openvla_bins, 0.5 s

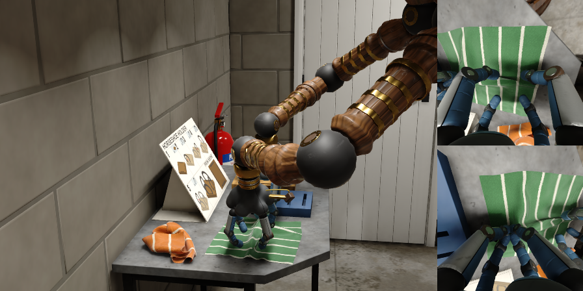R 142 216 1647, -4 100 0, -86 -3 -51, 5, tips 0 -12 180, 11 -1 182, -2 13 182, -13 2 181. L 98 260 1483, 9 87 49, 52 38 -77, 70, tips 0 44 179, 45 0 179, 0 -45 179, -45 0 179. Base. Camera 682, -3 -97 -26

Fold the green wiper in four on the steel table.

128 128 128 128 128 128 0 128 128 128 128 128 128 128 128 128 128 128 128 128 141 132 128 128 128 91 128 128 128 128 128 128 128 128 128 128 128 128 128 128 128
